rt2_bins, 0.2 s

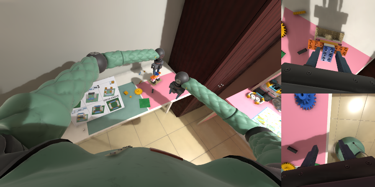R 642 -230 117, 0 0 -100, -70 -72 0, 60. L 893 -82 123, 0 0 -100, 72 -70 0, 45. Base. Head 5 55. Camera 138 2 846, 56 5 -83, 9 -100 0

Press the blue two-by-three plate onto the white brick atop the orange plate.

0 128 128 128 128 128 128 117 122 131 140 128 128 128 94 128 128 128 128 128
